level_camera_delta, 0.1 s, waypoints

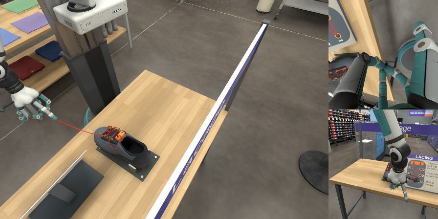R -558 691 495, 28 94 -17, 19 12 98, 2, tips 0 -7 133, 98 -32 140, 6 8 133, -7 8 132, -97 -31 141. Base. Camera 849, 0 80 61, 100 0 0

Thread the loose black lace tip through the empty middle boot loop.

R514520484500482504498t500503497i500500500m496496496r503498498l500500500 B500500500
